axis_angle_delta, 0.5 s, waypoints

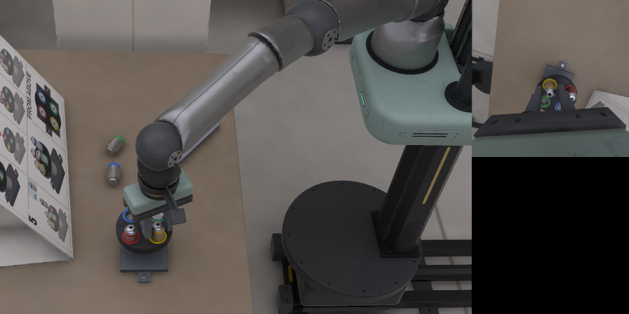R 591 476 105, 0 0 -100, 91 42 0, 31. Camera 614 1301 1273, -11 -64 -76, -99 7 9

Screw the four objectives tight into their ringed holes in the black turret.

position: 0.0 0.0 0.0; rotation: 0.00 0.00 1.00 67.5
